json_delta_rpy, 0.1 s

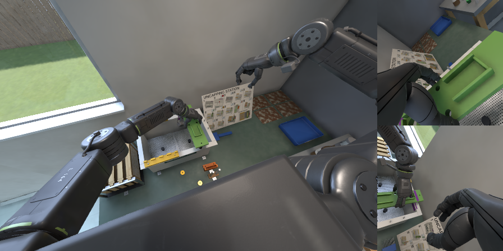R 423 -360 547, 0 0 -100, 82 58 0, 27, tips 12 19 104, 20 59 105, 5 59 105, -8 34 56, -18 33 50. L 481 -177 272, 1 3 -100, 0 100 3, 67, tips 13 -1 104, 20 -81 106, 5 -81 105, -9 -36 47, -19 -35 43. Base. Head -19 57. Camera 120 -26 865, 51 -18 -84, -33 -94 0

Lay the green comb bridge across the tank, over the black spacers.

{"left": {"position": {"x": 0.0, "y": 0.6, "z": -0.6}, "rotation": {"roll": 0.5, "pitch": -0.1, "yaw": -0.5}, "grip": 0.65}}
